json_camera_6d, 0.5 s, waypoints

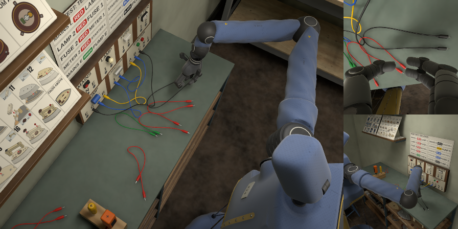R 66 -156 1668, -23 52 82, 74 -46 49, 22, tips 0 -23 158, 15 22 160, -15 21 160. Base. Camera 1489, 7 -48 -87
{"arm": {"position": [0.066, -0.156, 1.668], "rotation": [-0.635, -0.721, 0.278, 0.738, -0.459, 0.495], "gripper": 0.022, "thumb": [0.000, -0.023, 0.158], "index": [0.015, 0.022, 0.160], "middle": [-0.015, 0.021, 0.160]}, "base": [0.000, 0.000, 0.000]}

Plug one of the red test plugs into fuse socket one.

{"arm": {"position": [0.099, -0.116, 1.663], "rotation": [-0.964, -0.266, -0.005, 0.223, -0.822, 0.524], "gripper": 0.022, "thumb": [0.000, -0.024, 0.159], "index": [0.015, 0.022, 0.160], "middle": [-0.015, 0.021, 0.160]}, "base": [0.000, 0.000, 0.001]}
